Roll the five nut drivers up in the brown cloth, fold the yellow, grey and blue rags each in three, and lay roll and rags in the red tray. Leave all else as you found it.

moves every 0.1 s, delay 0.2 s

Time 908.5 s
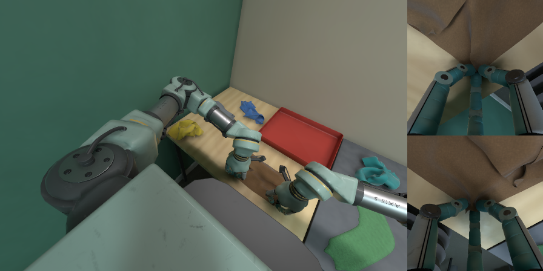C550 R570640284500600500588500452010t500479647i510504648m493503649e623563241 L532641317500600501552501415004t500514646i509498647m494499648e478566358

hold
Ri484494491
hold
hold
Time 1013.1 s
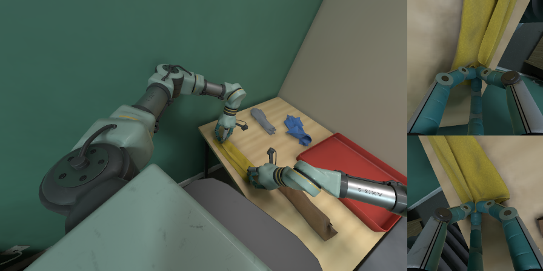C551 R551640309469586540576547456003t500491647i509505646m492506646e620562247 L524641358484594469487467406002t500510645i505497644m489495645e469560359

Rt500496500i504502501m495502501 Lt500503500
hold
hold
hold
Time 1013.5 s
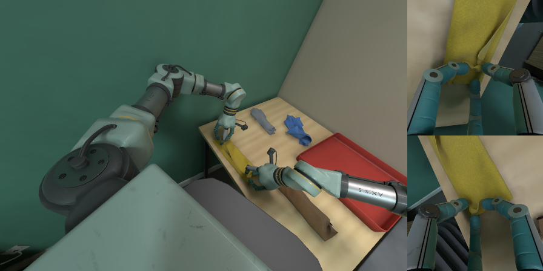C551 R551640309469586540576547456026t500479647i518510647m482510647e620562247 L524641358484594469488467406025t500520647i518490647m482490647e469560359

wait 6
R500496497 L498496499
R500494496 L497493500
R501491494 L496491501
R501491493e502491498 L497490501
R502489493 L498489501
R503489494 L500487502
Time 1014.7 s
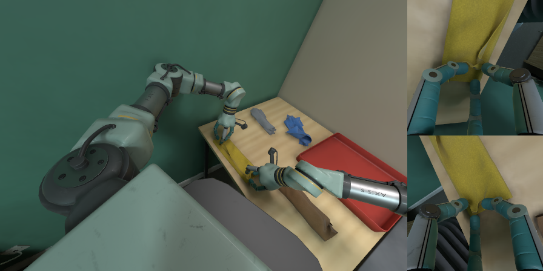C551 R551639309469586540576547456025t500479647i518510647m482510647e621561247 L523639359484594469488467406025t500520646i518490647m482490647e468559359

R504488495 L501486503
R504487496 L503485504
R505487496 L504485504
R505486496 L505485505
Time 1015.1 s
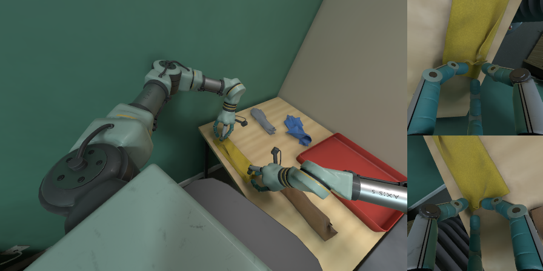C551 R552635307470586540576547456025t500479647i518510647m482510647e622557245 L523636360484594469488467406025t500520646i518490647m482490647e467557359

R507487497499502500500 L507486504501498500500
R508486500498504501500 L510485503502495501500
R512485504496508501500 L516485503504491501500
R515484506495511502500 L521484502506489502500
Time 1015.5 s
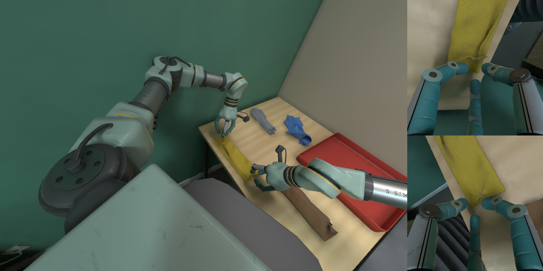C551 R554631306470587540576547455025t500479647i518510647m482510647e623553243 L524631362484594469488467406025t500520646i518490647m482490647e469554359

R517484508494513502500 L525484501507487502500
R517484508494513503500 L526483501507486502500
R517483508494513502500 L526484501506485502500
R517483508495513502500 L525484501506485502500
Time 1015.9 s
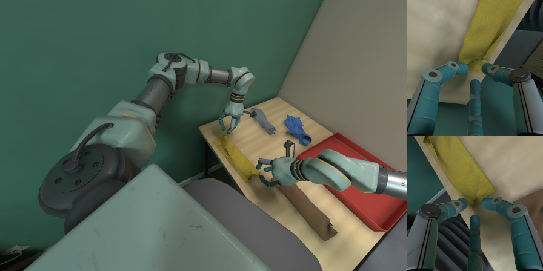C551 R559626308473588538569546444025t500479647i518510647m482510647e624549242 L531626363486595473501473404025t500520646i518490647m482490647e474551359

R516484508495513502500 L525484501507485502500
R516485508495513502500e498488501 L524484501507487502500
R513487506495510502500 L519487501505489501500
R509491504497507501500 L514491500503492501500
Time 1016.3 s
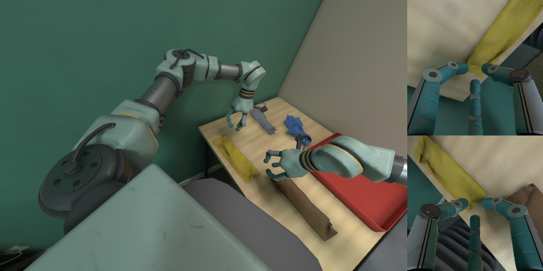C551 R565620311476590536557543430025t500479647i518510647m482510647e624544241 L541620364488597478520481404025t500520646i518490647m482490647e481549357

R504495502498504501500
hold
L499498499501500500500
hold
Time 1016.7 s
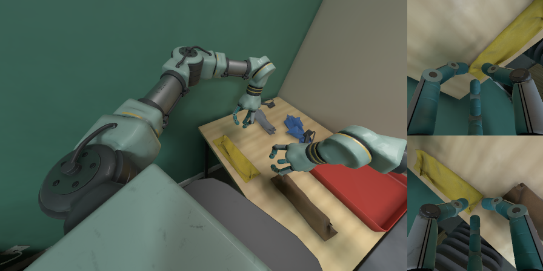C551 R569617314478591535549541423025t500479647i518510647m482510647e624541241 L547617365489598482531486406025t500520646i518490647m482490647e486547356

hold
hold
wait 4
L497501498501497501500t500499499i498501499m502501499
L494503496502493502500t500496498i494503497m506504497
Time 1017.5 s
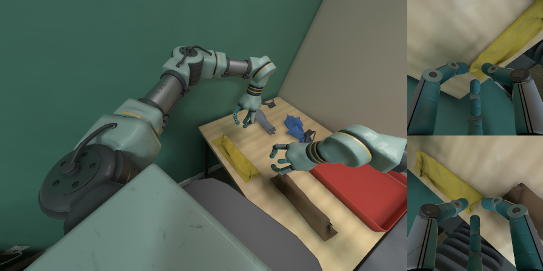C551 R569617314478591534548541422025t500479647i518510647m482510647e624541241 L547617365489598482531486406025t500520646i518490647m482490647e486547356

L489505494503487503500t500499500i499501500m502501500
L486507492504483504500t500497499i496502498m505503498
L483508491505481505500t500495498i493504497m507504497
L483510490505480506500t500499501i500500501m500500501
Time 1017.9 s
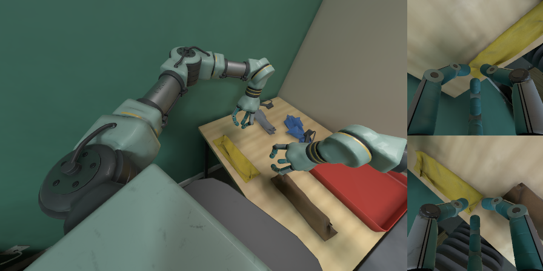C551 R569617314478591534548541422025t500479647i518510647m482510647e624541241 L544618364488598484541490409019t500518645i515491645m486492646e484547356

L482510491505480506500t500501501i500500501m500500501
L483510490505480506500t500502502i504498503m496497503
L483509491505480506500t500501501
L483509490505479506500
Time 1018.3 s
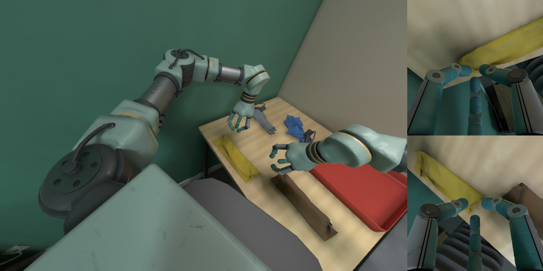C551 R569617314478591534548541422025t500479647i518510647m482510647e624541241 L538622361485598486562499422014t500517646i513492645m488493645e480549358

L482509491505479506500
L483509491505479505500m499500500
L485509492505480505500
L486510492505481504500
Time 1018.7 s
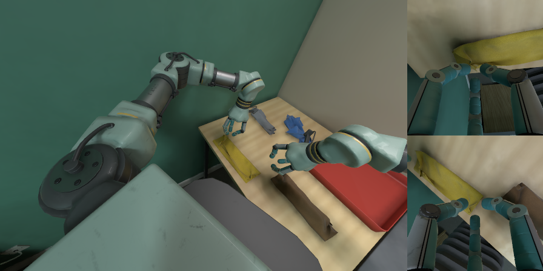C551 R569617314478591534548541422025t500479647i518510647m482510647e624541241 L532626359481597488580508440018t500517647i515492646m486491647e475551359

L488511492505480503500
L488511493505480502500
L489511494505479501500
L489511494505479501500e489516500
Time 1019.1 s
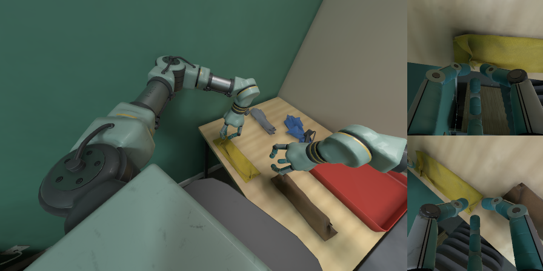C551 R569617314478591534548541422025t500479647i518510647m482510647e624541241 L527630356479597489592516463018t500517647i515492646m485492647e472554359

L489511493505478501500
L489511493505479501500
L491510494504482501500
L493508495503486500500
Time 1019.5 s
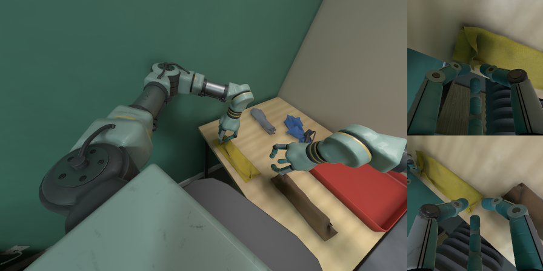C551 R569617314478591534548541422025t500479647i518510647m482510647e624541241 L523635354481598490598518490018t500517647i515492647m485492647e467559359

L496504497502491500500
hold
hold
hold
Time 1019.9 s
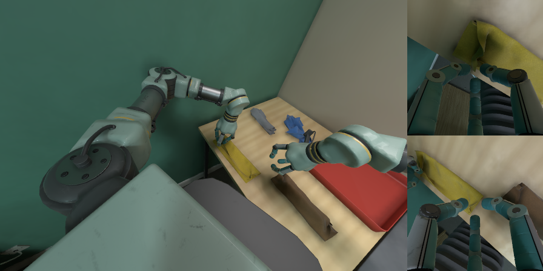C551 R569617314478591534548541422025t500479647i518510647m482510647e624541241 L521638353482598490598519506018t500517647i515492646m485492647e463563359

L499501498t500498499i498501499m503502499
L498503497t500495498i493504497m507504497
L496505497t500498499i498501499m502501499
L496506497t500496499i495503498m505503498
L497506498t500501502i502499502m497498502
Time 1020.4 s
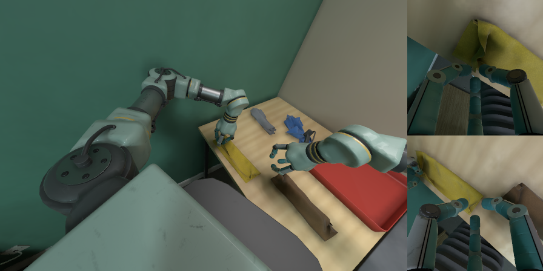C551 R569617314478591534548541422025t500479647i518510647m482510647e624541241 L521639353482598490598519507011t500514645i511493645m489494645e463563359

L498507498t500499500i499501500m502501500
L499506498t500502501i503498502m497498502
L499506498
L500503498
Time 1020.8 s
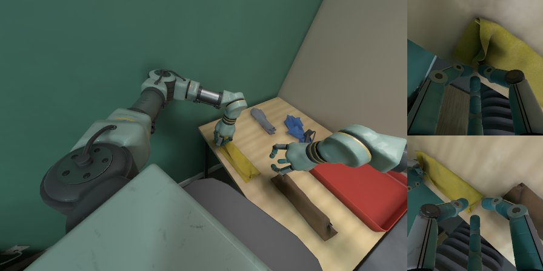C551 R569617314478591534548541422025t500479647i518510647m482510647e624541241 L520642352482598490598519507010t500514646i511494646m489494646e462565359

hold
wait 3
Lt500496500i496503500m505503500
hold
Lt500496501i495503500
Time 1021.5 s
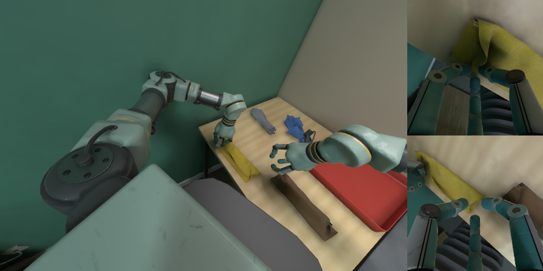C551 R569617314478591534548541422025t500479647i518510647m482510647e624541241 L520643352482598490598519507014t500515646i513492647m487493647e462566359

Lt500496500i495503499m505503499
Lt500495500i495503500m505503500
Lt500494500i495503500m505503500
Lt500494500i495503500m505503500
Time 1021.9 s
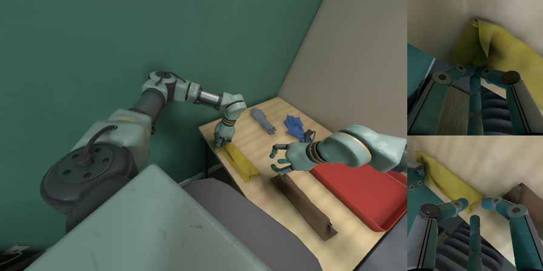C551 R569617314478591534548541422025t500479647i518510647m482510647e624541241 L520643352482598490598519507003t500510647i508495647m492496647e462566359

Lt500493499i493504499m506503499
Lt500495498i495503498m504502498
Lt500490495i489507493m510506494
Lt500486493i485510490m515509491
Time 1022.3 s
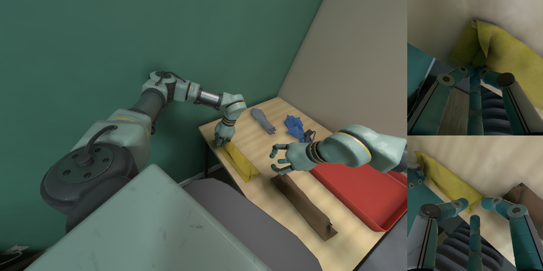C551 R569617314478591534548541422025t500479647i518510647m482510647e624541241 L520643352482598490598519507000t500508649i507495649m495497649e462566359

Lt500485492i482512488m517510489
hold
hold
hold
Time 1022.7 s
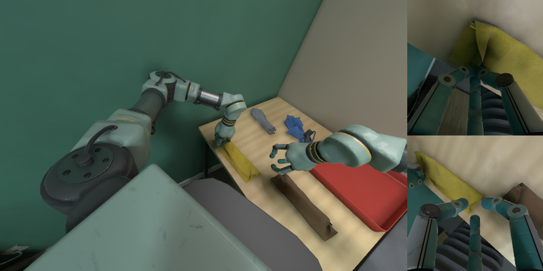C551 R569617314478591534548541422025t500479647i518510647m482510647e624541241 L520643352482598490598519507000t500506648i505496649m494497649e462566359

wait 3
L499499501499502501500
L498499503498503502500
L497498505498505502500
L497498505498505502500
L497498505498505502500
L498499504497505503500
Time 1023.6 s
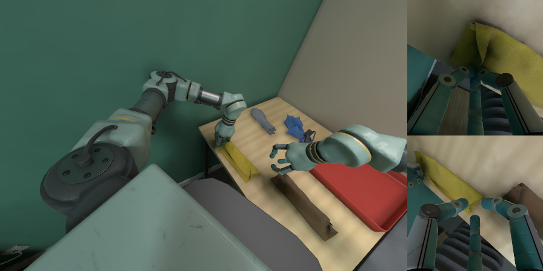C551 R569617314478591534548541422025t500479647i518510647m482510647e624541241 L519643353480597489598521503000t500506648i505496649m494497649e463565359

L497499504497505503500
L497499504497504503500
L497498505498504503500
L498498505498504503500
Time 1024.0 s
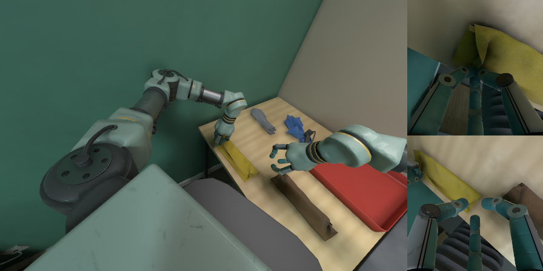C551 R569617314478591534548541422025t500479647i518510647m482510647e624541241 L518643355476596487597524496000t500506648i505496649m494497649e465564359

L498498505498504503500
L498498505498503503500
L497498505498503504500
L497498504498503504500
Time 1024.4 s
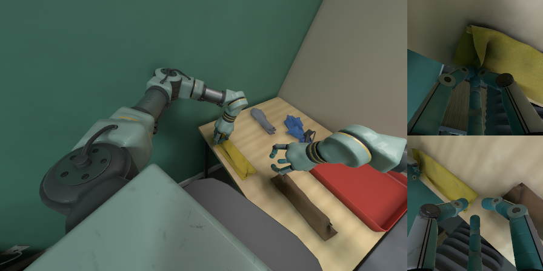C551 R569617314478591534548541422025t500479647i518510647m482510647e624541241 L517643357472595485596527491000t500506648i505496649m494497649e467563359

L497499504498503504500
L498498504498503503500
hold
hold
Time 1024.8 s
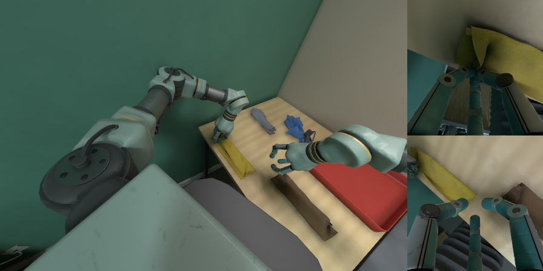C551 R569617314478591534548541422025t500479647i518510647m482510647e624541241 L516643359467593484594531486000t500506648i506496649m494497649e470562359

hold
R496502500499501499500 L499499499500500500500
R492504502
R487508505497503498500 L499498499
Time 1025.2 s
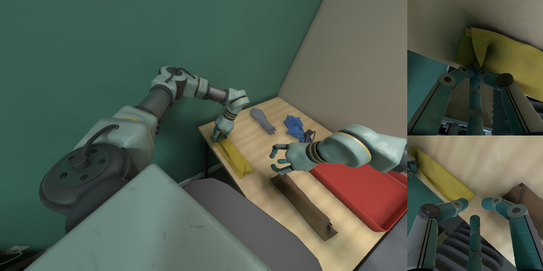C551 R569617314478591534548541422025t500479647i518510647m482510647e624541241 L516643360465592483593533484000t500506648i506496649m494497649e471562359

R485509507496503498500
R483510508495504498500
R482510509496504498500 L500498499
R482511508496504498500
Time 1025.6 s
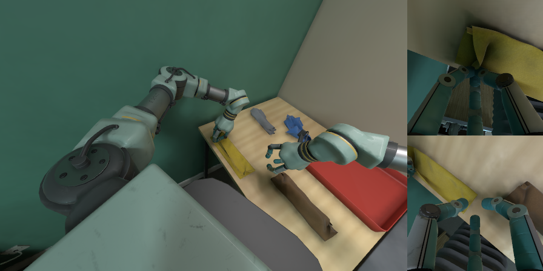C551 R566620316480593532547537420025t500479647i518510647m482510647e621542247 L516643360465592483593533484000t500506648i506496649m494497649e471562359

R482511508496504498500 L500497499
R483511508495504498500
R483510508495504497500 L500497498
R483510508495504497500
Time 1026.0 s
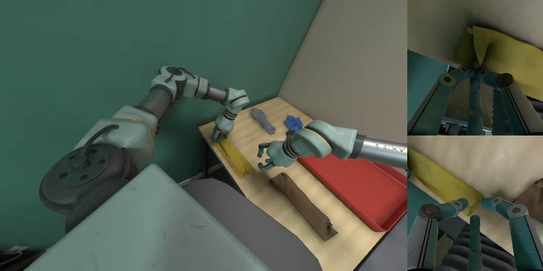C551 R560624319484595527543532416025t500479647i518510647m482510647e615543255 L516642360465592483593533484000t500506648i506496649m494497649e472562358

R483510508496504497500
R483511508496505498500 L500497499
R483512507496505498500
R484513506495505498500 L500496499
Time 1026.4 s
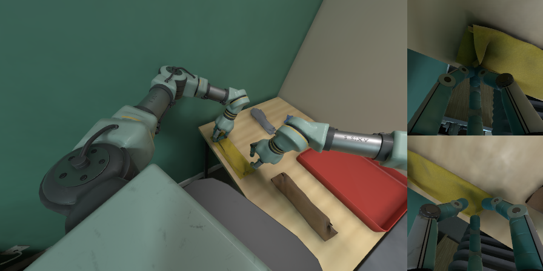C551 R554628322488597522540525412025t500479647i518510647m482510647e607545264 L516642360465592483593533484000t500506648i506496649m494497649e471562358

R485514506495504498500
R486515506494505498500 L500496498
R487515505494505498500 L500496498
R488513504495505498500 L500496498
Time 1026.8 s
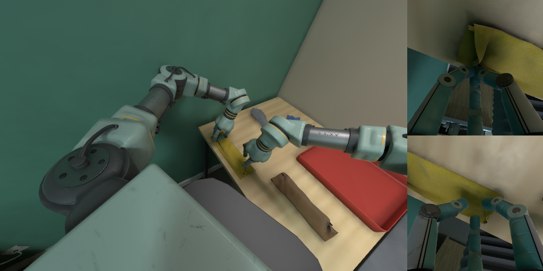C551 R548633325492598516535518408025t500479647i518510647m482510647e600548271 L516641360465592483593533484000t500506648i506496649m494497649e472561358

R491509503497503498500
hold
L500498499
R500499498
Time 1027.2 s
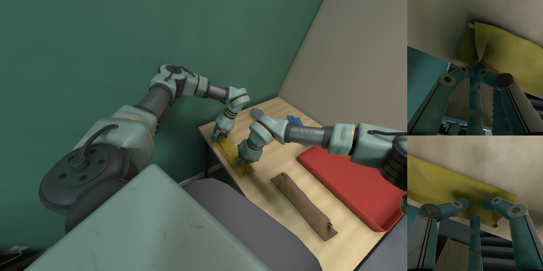C551 R544639327495599510530511405025t500479647i518510647m482510647e593551276 L516641360465592483593533484000t500506648i506496649m494497649e472561358

hold
L500498498
hold
hold
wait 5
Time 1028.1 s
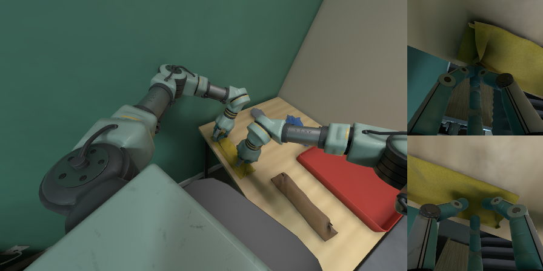C551 R543639327496599510530511405025t500479647i518510647m482510647e592552276 L516641360465592483593533484000t500506648i506496649m494497649e472561358

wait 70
R500499498
R501501497499500500500 L503497497500500499500
R501503495 L507496496
R502504493498501499500 L511495495501501498500
R502504492 L512495494501501497500
R503504492498500499500 L512495493501500497500
R502505493 L512496493500500497500
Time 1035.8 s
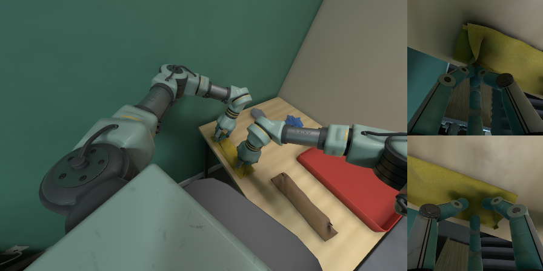C551 R544641326496600508530509405025t500479647i518510647m482510647e592552276 L519640359466593484594531484000t500506648i506496649m494497649e473560358

R502504495 L512499492
R501503496 L512501490
R501502497 L512503489
R500502498 L511504489
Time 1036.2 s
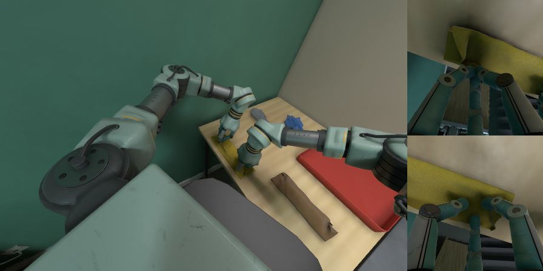C551 R545643324497600507530507405025t500479647i518510647m482510647e592553276 L523639357469594484595528484000t500506648i506496649m494497649e474560358

R500502498 L510504490
R500502499 L507505491
L502504493
Rm501500500 L497504495
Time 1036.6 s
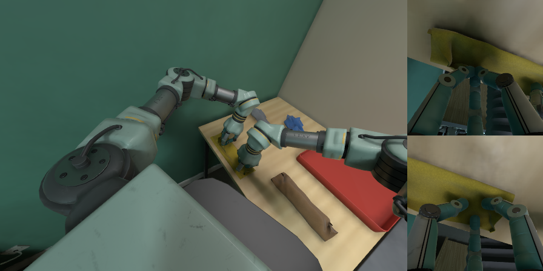C551 R545644324497600507530507405025t500479647i518510647m482510647e592554276 L527641354469594484595528484000t500506648i506496649m494497649e478562357

Ri501501500m501500499 L493502496
L492500496
L492499496
R500500498 L492498496
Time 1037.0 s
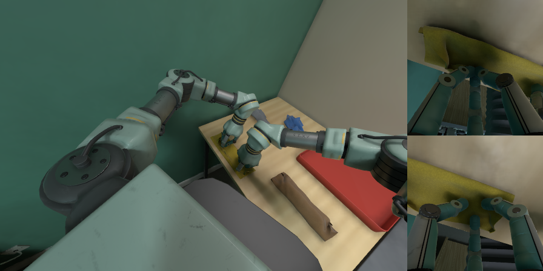C551 R545644324497600507530507405025t500479647i517510646m482510647e592554276 L526643353469594484595528484000t500506648i506496649m494497649e478564357

R500500498500500500500 L493499496
L493499496
hold
Rm500501501
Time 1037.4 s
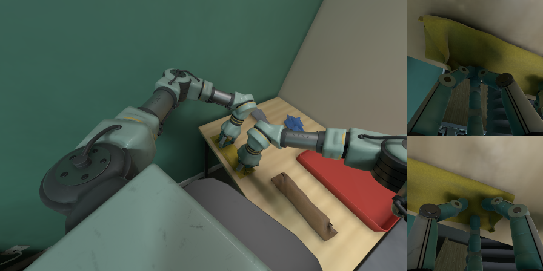C551 R545644324497600506530507405025t500479647i517510646m482510646e592554276 L523643351469594484595528484000t500506648i506496649m494497649e475563358

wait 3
R500501498
L499499499
R501502496 L499499500
R502502495i502500501 L498499502
R503502494 L498499503
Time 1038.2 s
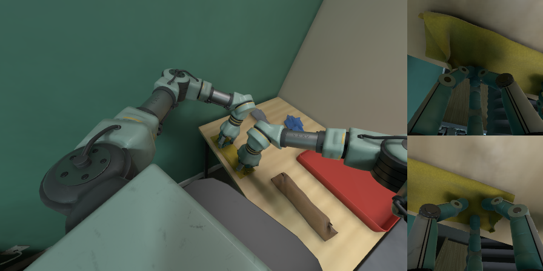C551 R545644324497600506530507405025t500479647i517510646m482510647e592554276 L522643351469594484595528484000t500506648i506496649m494497649e474564358

R503502493i501502502 L497498504
R503501493m499503501 L497498503500500501500
R503501492i502504502 L497498503
R503501492m499504501 L498499503
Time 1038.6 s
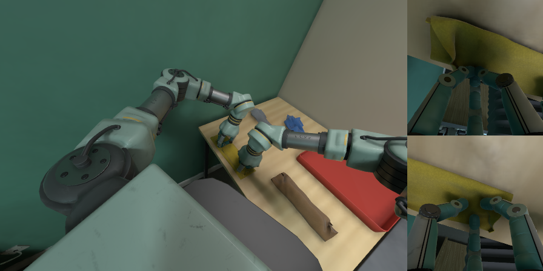C551 R546644323497600507530507405023t500479647i517508646m483509646e593554275 L522643353469594484595528484000t500506648i506496649m494497649e474563358

R503502493i503505502 L498499504
R503502493i503505502 L498499504
R503502493i504505502 L497499503500500501500
R504502492i504506502m499504501 L497499503
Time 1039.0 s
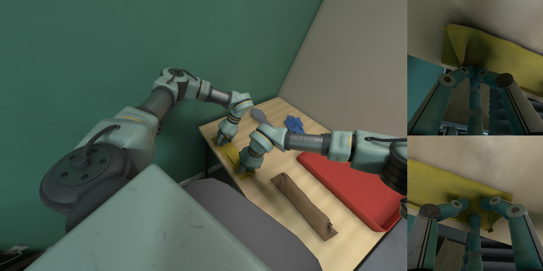C551 R546644321497600507530507405023t500479647i516508646m483509646e595554274 L521643354469594484594529484000t500506648i506496649m494497649e473563358

R504502492m498504501 L497498503
R504501492i504506502 L498498503500500501500
R503502493 L498498503
R503502493i505505502 L498499502
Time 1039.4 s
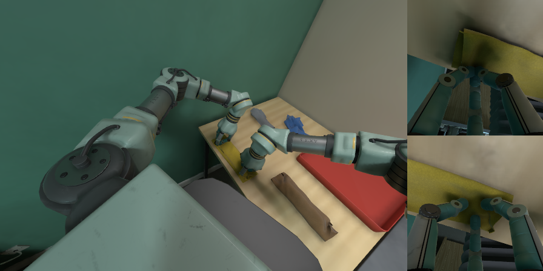C551 R547644319497600507530507405024t500479647i517510646m483510646e596554273 L520643356468593483594530483000t500506648i506496649m494497649e473563358

R503502493 L497499502500500501500
R503502492m498502501 L497499503499500501500
R503502493 L497498503
R504502492i504505503 L498498503500500501500
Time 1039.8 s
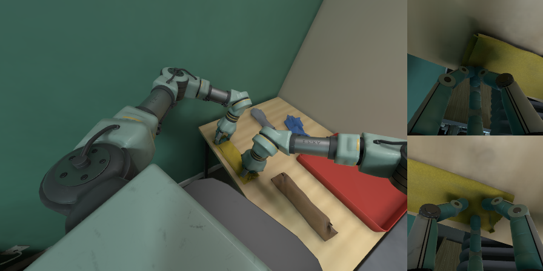C551 R548644317497600507530507405025t500479647i517510646m482511646e598553273 L519643357467593483594531483000t500506648i506496649m494497649e473563358

R504502493 L497498503500500501500
R504502493 L498498503
R503502493i505505503m499502501 L498498502
L499499501500500501500
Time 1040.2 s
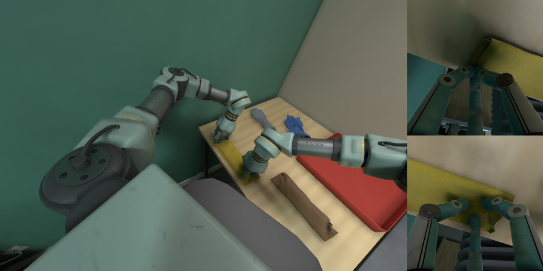C551 R549644316497600507530507405025t500479647i517510646m482511646e599553272 L518643359466592482593532483000t500506648i506496649m494497649e473562358

hold
hold
hold
hold
